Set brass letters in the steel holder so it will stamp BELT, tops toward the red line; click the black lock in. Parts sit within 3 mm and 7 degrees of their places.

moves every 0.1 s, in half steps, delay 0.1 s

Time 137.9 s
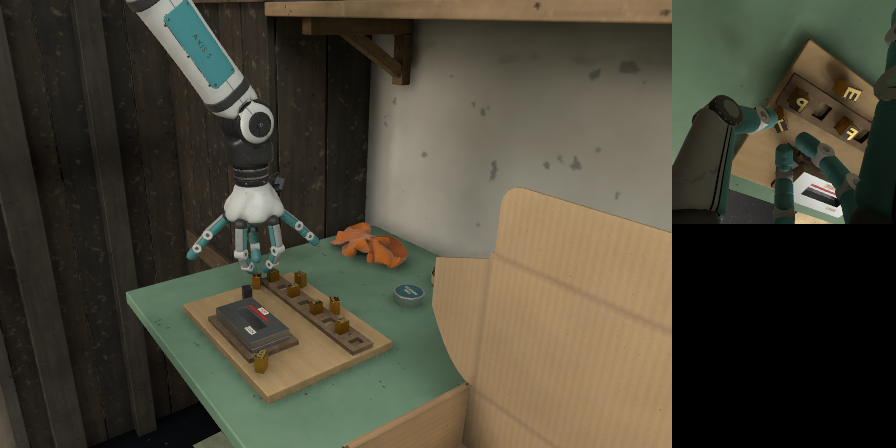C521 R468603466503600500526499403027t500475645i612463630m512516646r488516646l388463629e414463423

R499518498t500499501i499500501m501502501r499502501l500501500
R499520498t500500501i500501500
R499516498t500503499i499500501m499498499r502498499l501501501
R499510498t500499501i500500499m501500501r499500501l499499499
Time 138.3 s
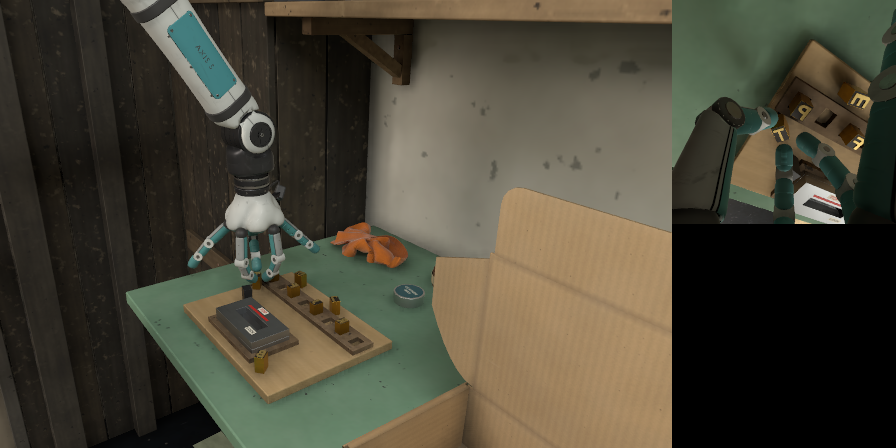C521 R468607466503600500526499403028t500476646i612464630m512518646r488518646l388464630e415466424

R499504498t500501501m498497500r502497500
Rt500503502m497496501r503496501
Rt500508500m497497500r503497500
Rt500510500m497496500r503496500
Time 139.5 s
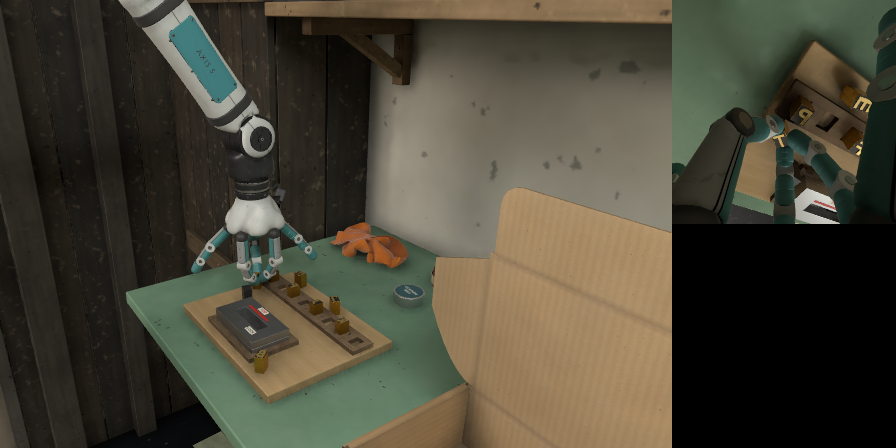C521 R468608466503600500526499403011t500486645i605466636m507508644r491514647l393465634e415467424

R499456494501502497500t500511494i494502504m495498498r508487492l506502504
R499452487502508499500l506502504
R496466467503522501500r508486491l506502504
R497484443503540501500t500513492i496501502m494496496r509485490l507502504
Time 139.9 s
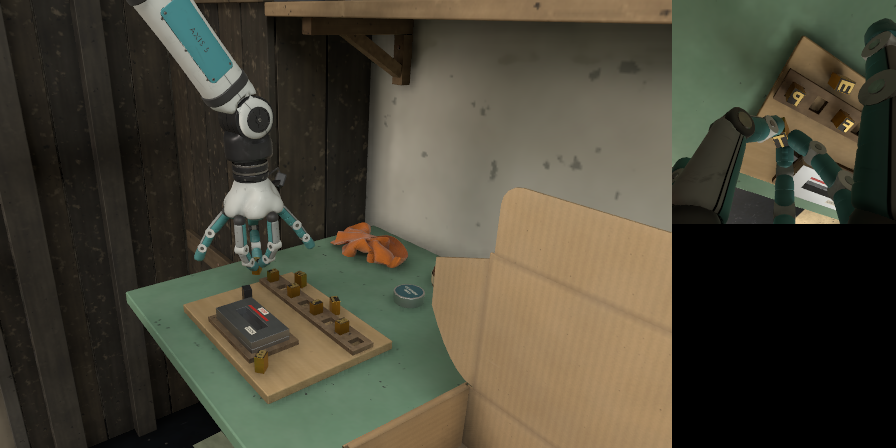C521 R468599464504600501521500402011t500486645i599468640m507509645r491514647l400467639e413461422

R498496416505560502500t500515491i495502503m493495495r510483488l507502504
R498498396508574503500t500516490i495502503m492494495r511482488l507502504
R495498395508574503500i495502502m492495495r511482487l506502503
R494498407508566503500
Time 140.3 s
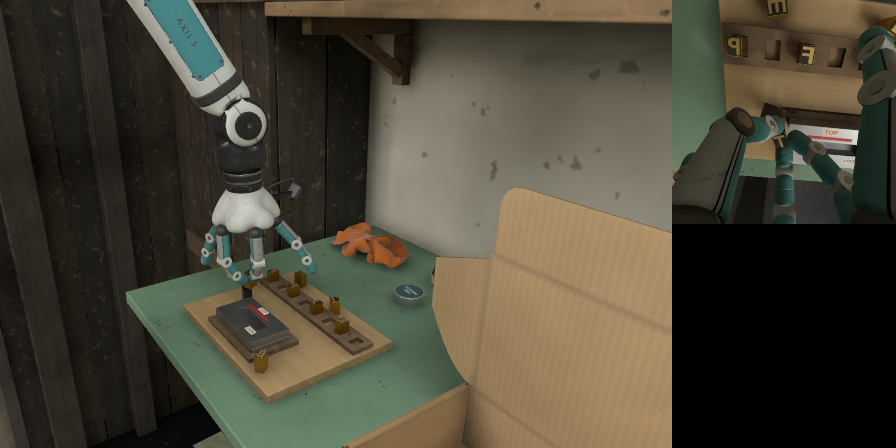C521 R467599445503600504474504404011t500487645i594470643m506508644r491513647l408470644e414454413

R497502434506548504500i497501501
R498506460502528504500i497501501r512482487
R498504481500512500500m493496496
Rt500511494m496500499r509486490
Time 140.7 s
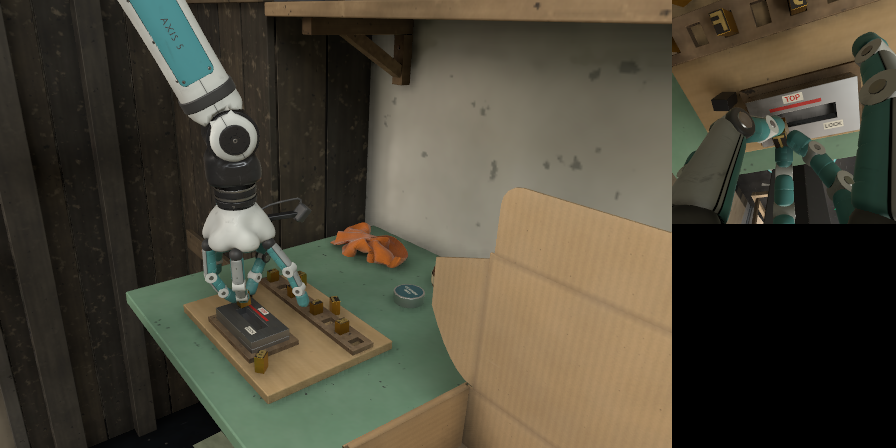C521 R467600433502600506445507417011t500487645i590471644m506508644r490513647l411471645e416451405

R499498498500500500500
hold
hold
R499500498
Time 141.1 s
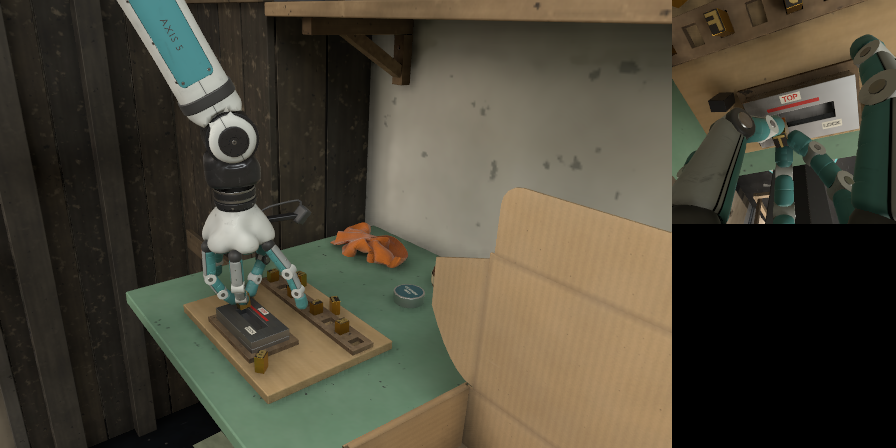C521 R467600433502600506445507417011t500487646i589471645m506509645r490513647l411471645e416451404

R498504501502498499500
R498508501504498498500t499511494m495500499r510485490
R497506499
R496504495
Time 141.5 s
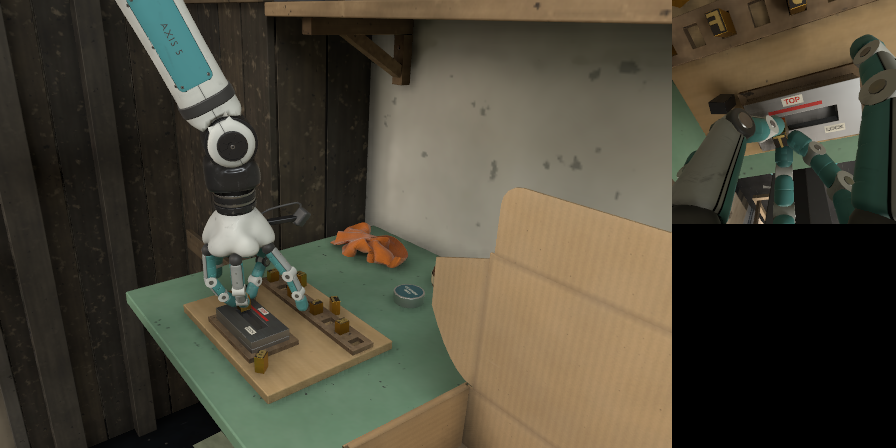C521 R467601433503600508445508417011t500487646i589471645m506509645r490514647l411471645e417452405

R496504495
R497504497499498503500
R500504500493498510500t499510494r511484489
R502506504490500513500
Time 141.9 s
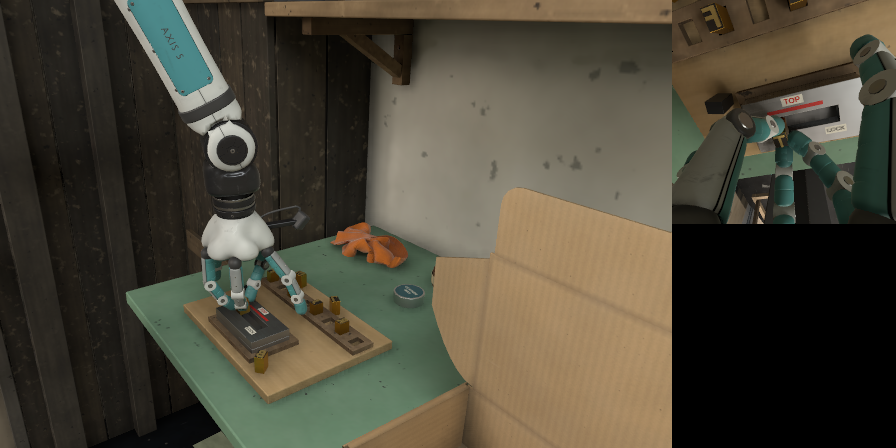C521 R466603433501600507446507416012t500487646i589471645m506510645r490514647l411471645e417453405

R500506504492500508500
R496506502496500500500
R496502500497500497500
R497502499t499507496m497500499r507489493
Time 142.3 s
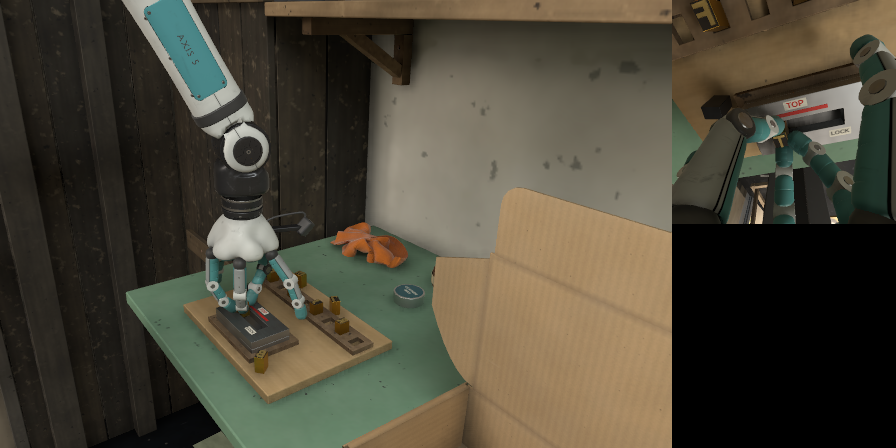C521 R466604434497600502446500416012t500487646i589471645m506510645r490513647l411471645e419456407

R499500498499500498500t500502499m499500500r502497499
Rt500499500m500501500r500501500
Rr500501500
Rm501501500r500501500
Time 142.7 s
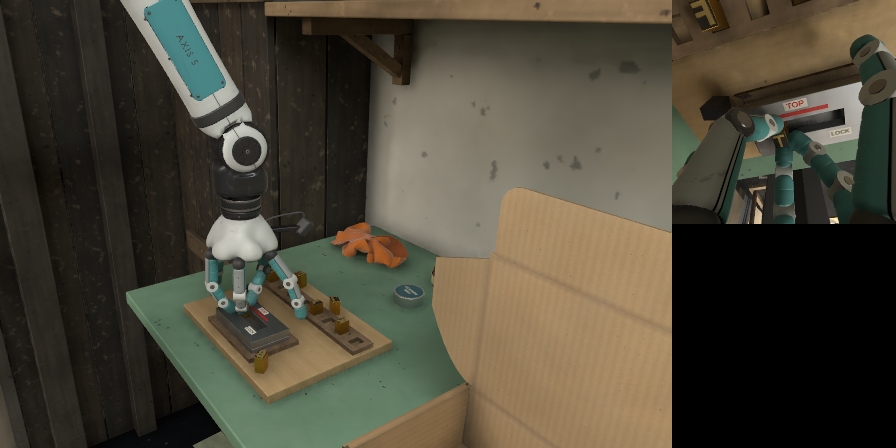C521 R466605434498600501446499416014t500485646i589471645m507510646r490515648l411471645e419456408

Rt500499500m501502500r499501500
Rt500496499i503499499m503505500r498503499l497499499
Rt500492500i510496495m505507501r496505499l489497494
Ri513496492m505506501r497503499l487496492
Rt500496501i513496492m504505501l487496492
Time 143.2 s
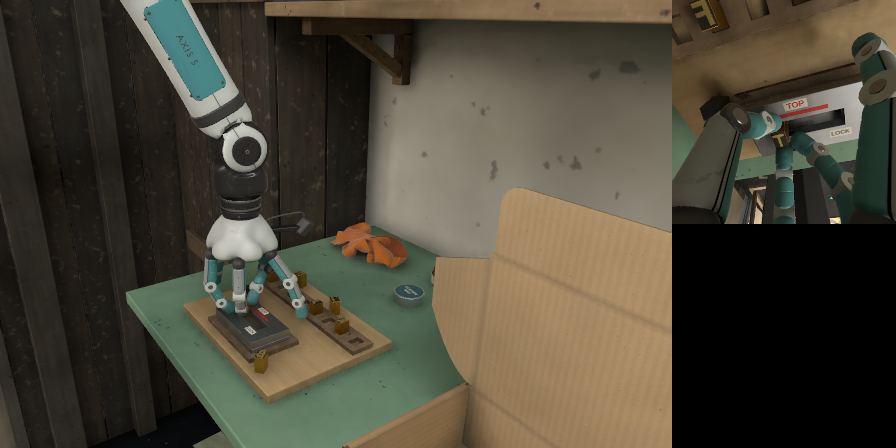C521 R466605434498600501446500416021t500481646i592470644m509514645r488517647l408470644e419456408

Ri512496491l488496491
Ri509497494l491497493
Ri507497495l492497493
Ri505498496l495498496
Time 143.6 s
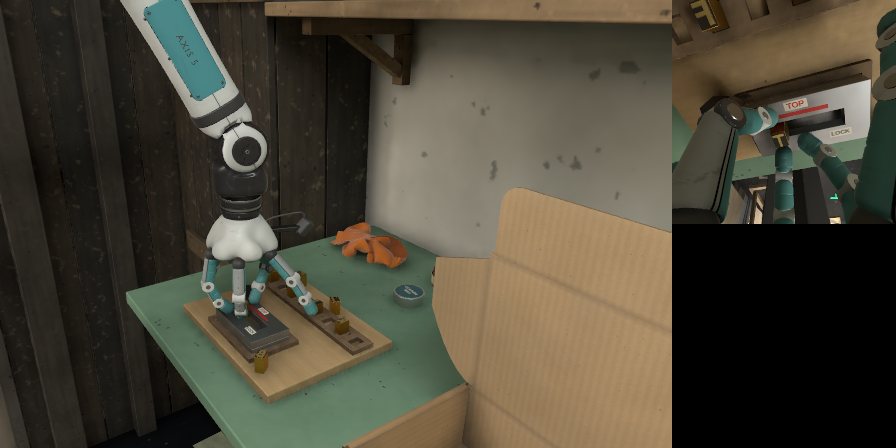C521 R466605434498600501446500416030t500477647i607465634m513518646r486519646l393465634e419456408

Ri503499497
R497494499l498500498
R497480499i503499497l499500499
R501468497
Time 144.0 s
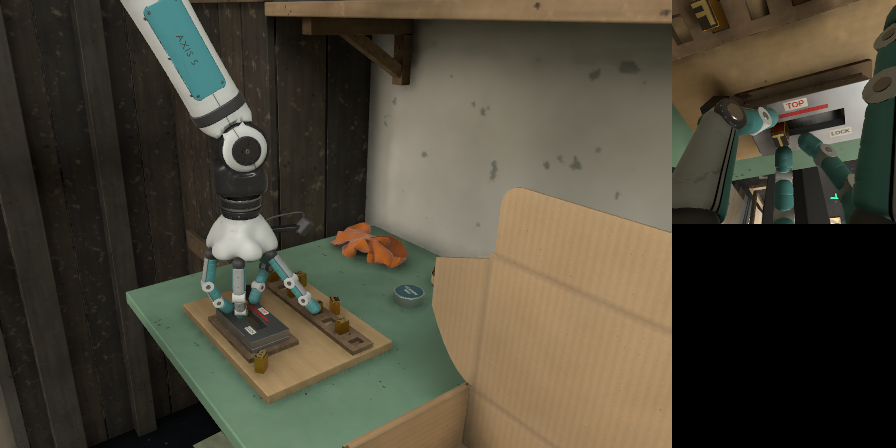C521 R466604434498600501446500416030t500477647i609464632m513519646r486519646l388463630e418456408

R508468499500494500500i504499496
R521476504500486500500i504499496
R547488512500472500500
R567496519500460500500
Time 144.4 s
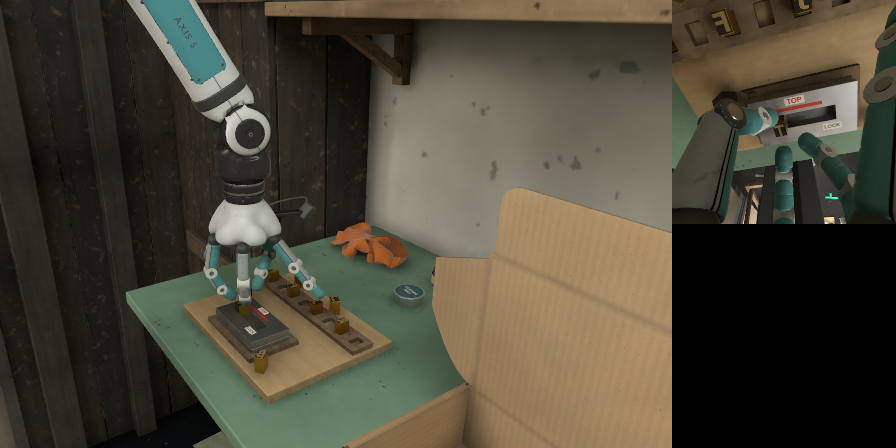C521 R469598435498600501450500413030t500477647i610464632m513519646r486519646l387463629e417453407

R582498523501452502500
R591498523501448502500
R591498523500446500500
R581500521500450500500
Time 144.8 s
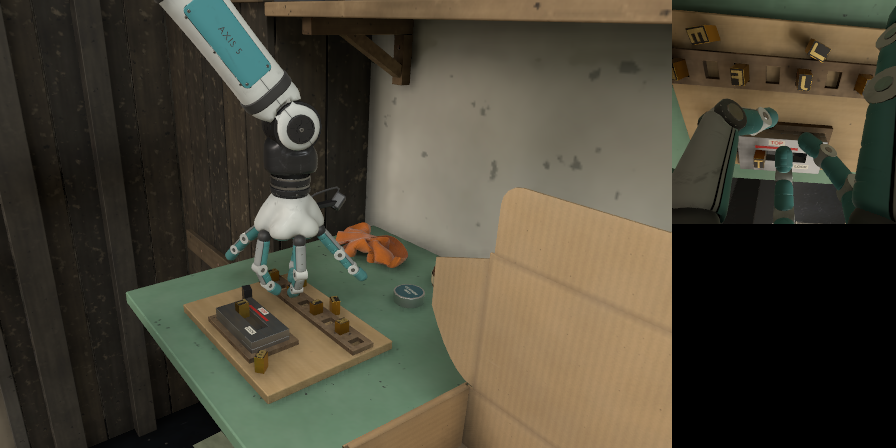C521 R486598440497600500483499402030t500477647i611464631m513519646r486519646l387463629e423463408

R562508517500460500500
R542516510502474499500
R521518504502488499500
R506516499502496499500
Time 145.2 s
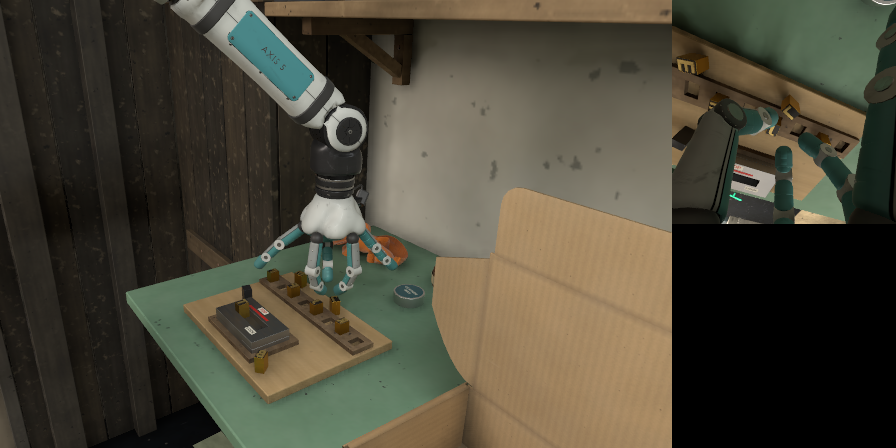C521 R500600444496600499513499401030t500477647i611464631m513519646r486519646l387463629e429476410

R499508498
hold
hold
hold
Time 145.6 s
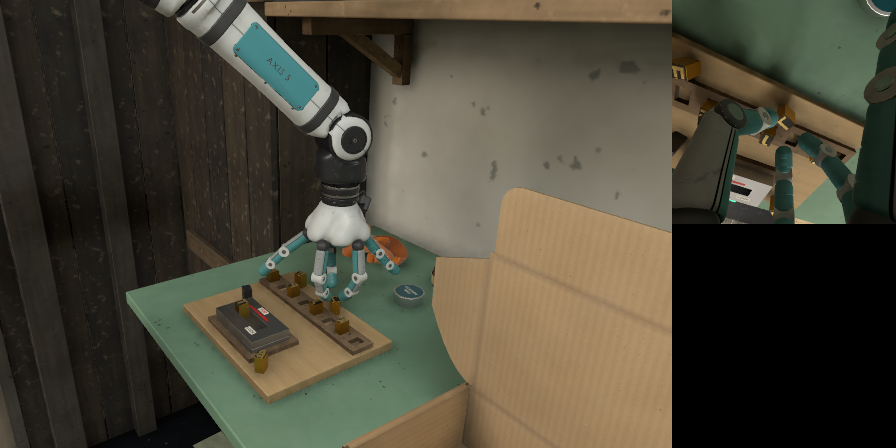C521 R502603444496600499515500401030t500477647i611464631m513519646r486519646l387463629e430478410

R501506497
R501516497
R499520498
R499518498
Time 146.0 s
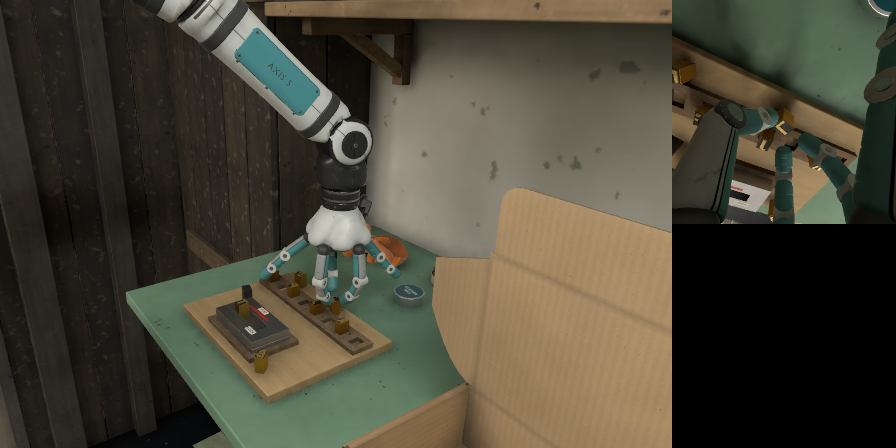C521 R502605444496600499515500401030t500477647i611464631m513519646r486519646l387463629e431480410

R499512498
R499508498t500502500i502499498m500499500r501499500
Rt500505500m498496500r503496500
Rt500508500m495493500r505494500
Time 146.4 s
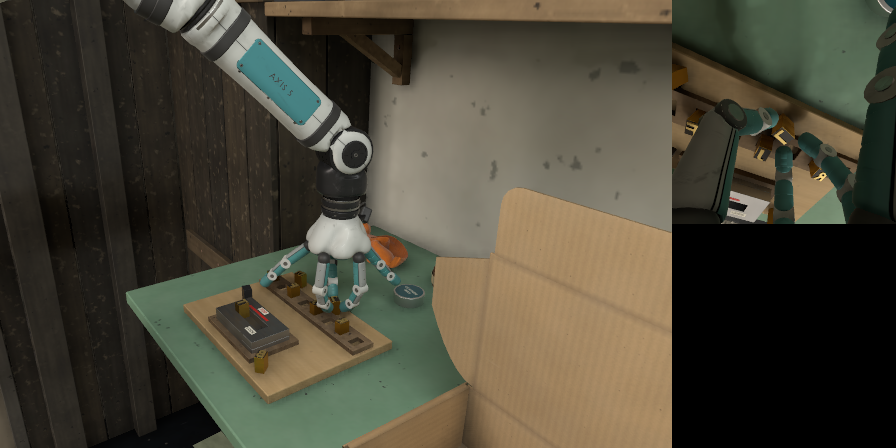C521 R502608444496600499515500401029t500478647i611464631m513518646r486519646l387463629e431482410

Rt500510500m494491500r506492500
R497498497t500505500m497496500r503496500
Rt500501499m499499499r501499499
Rt500508494i500500499m495494495r504494495l502501502
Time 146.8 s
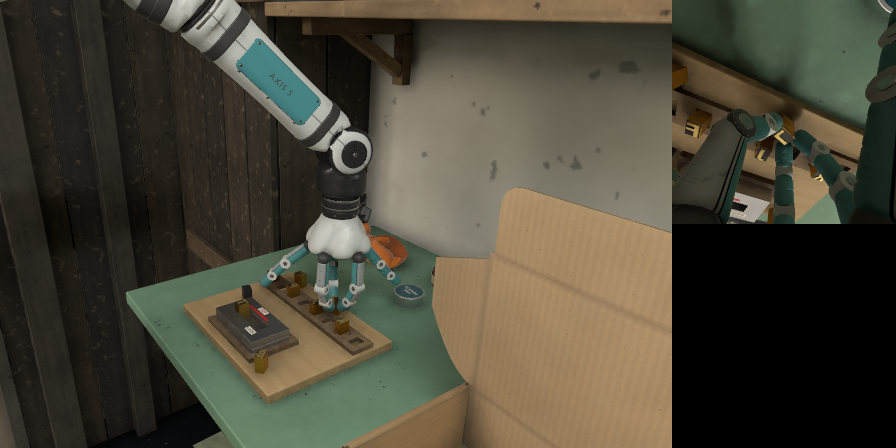C521 R502608444497600499515500401017t500484648i611464631m510514648r490514648l387463629e431482410

R499500498t500515490i497501502m492488491r508489492l504501504
R499496498t500520487i494502505m490485489r510486490l506502505
R499480498t500518489i494502505r509487491l506502505
R499462498t500515491i496502503m492488492r507489493l506502505
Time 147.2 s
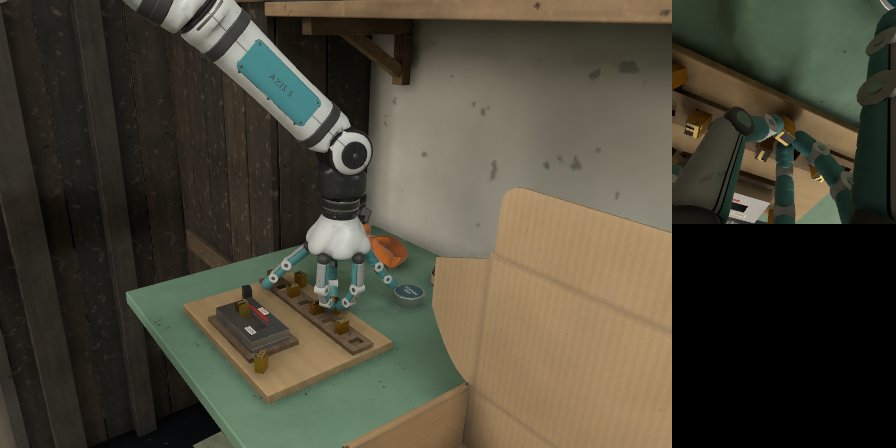C521 R502608444496600499515500401014t500485646i604466637m509513646r491513646l391465633e431482410

R497446497t500512493i497501502m494490494r505491495l506502505
R493440494500494500500l506502504
R483454490500474500500t500513492m493490493l506502504
R468476486501452502500t500515491m492488492r506489493l506502504
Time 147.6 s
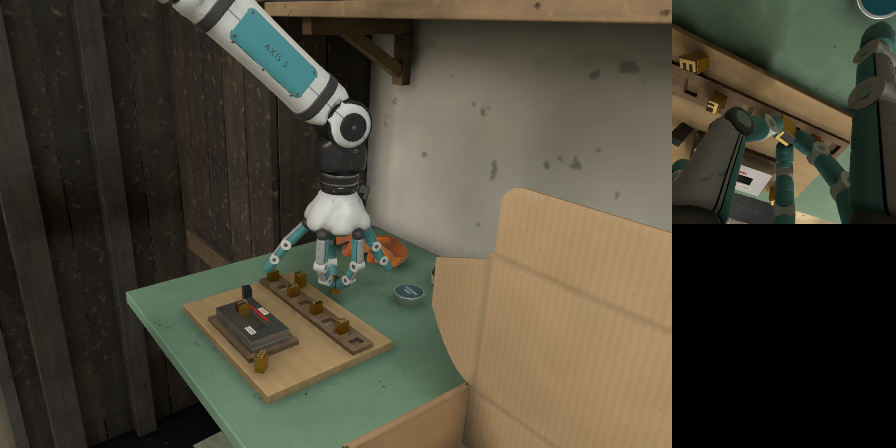C521 R501597444497600499519500402015t500485646i597469642m510513646r491512646l399467638e429475409

R451492478503428503500t500516490i503499498m489486490r508491493l507502504
R438496473505408502500t500516490m488485488l507502504
R432498469505400502500m488484488r509494494l507502504
R432498469503398503500l506502503
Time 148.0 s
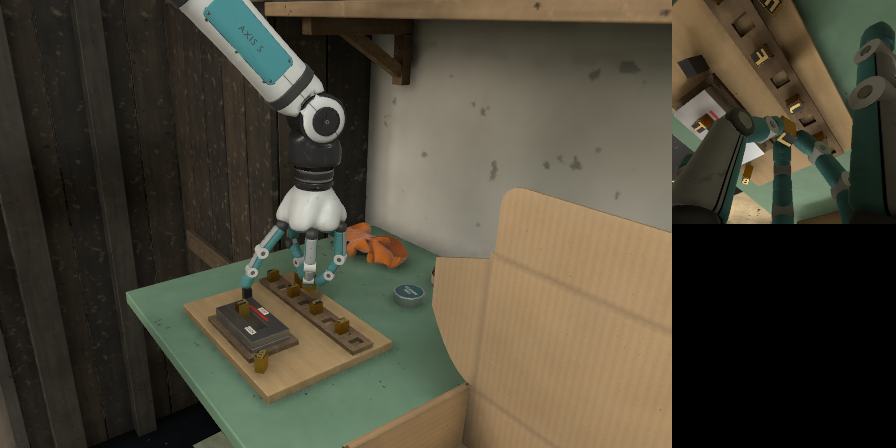C521 R490595439496600500570503429012t500487645i598468642m510513646r491509644l406469642e425465407

R432498469504398505500
R433498471506400504500
R440500472505410502500
R448502477505422502500t500515491r509495495
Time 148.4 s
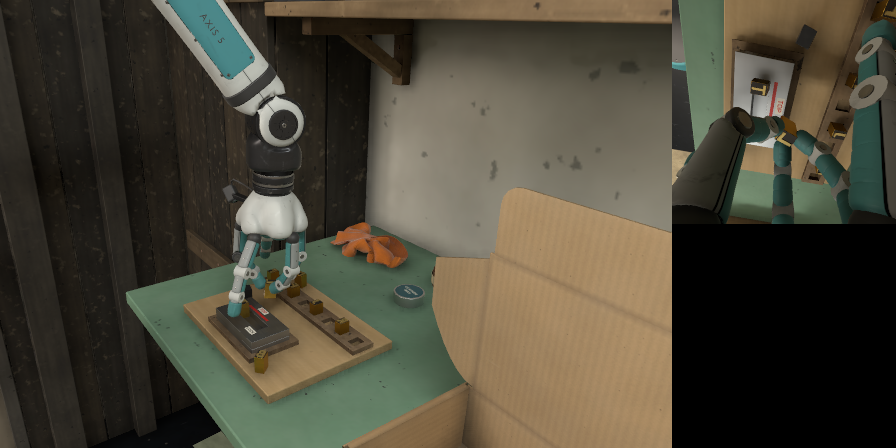C521 R475596433494600500600506497012t500487645i598468641m510513646r491509644l411471645e420456405

R465506485503446503500
R483510490501472502500
R493508494501490502500
Rm487483488r510495495
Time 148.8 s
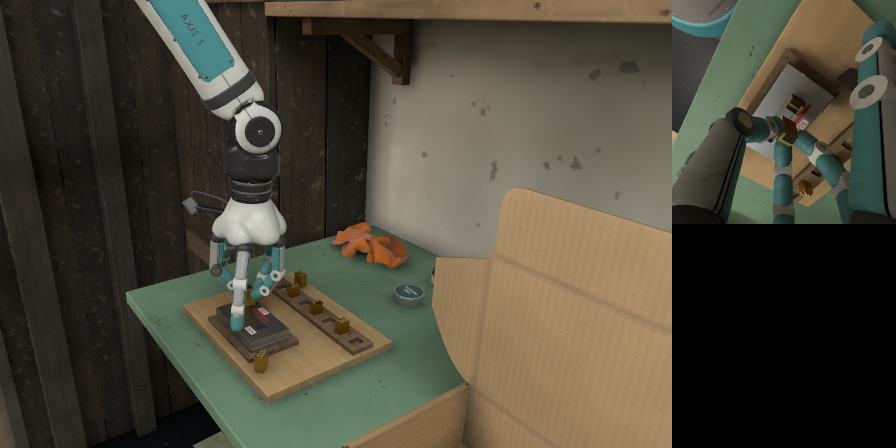C521 R469598431493600499595507531012t500487645i598468641m511513647r492510644l411471645e418453404

R499496498500500500500
hold
R499498498t501514491m485483486
R497502497498502496500
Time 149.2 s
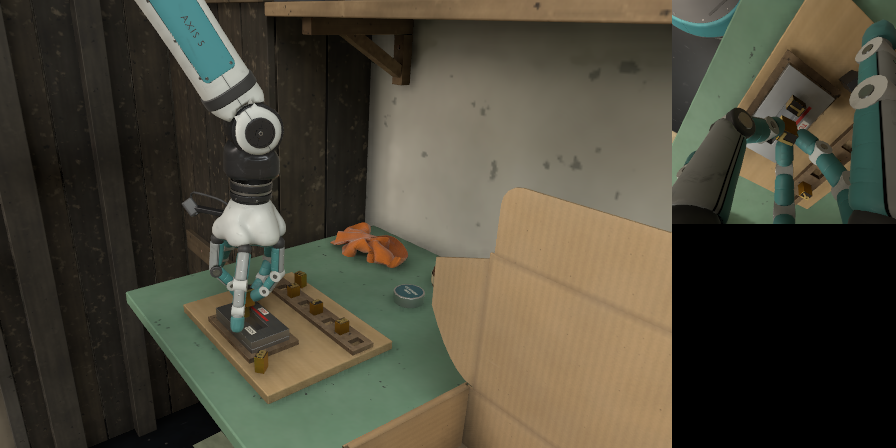C521 R469598431493600499595507531013t500488645i598468641m512513647r493511645l411471645e418453404

R493504499498504495500
R492506501498504495500
R496508500
R497510499t501514492m484483486r510495495
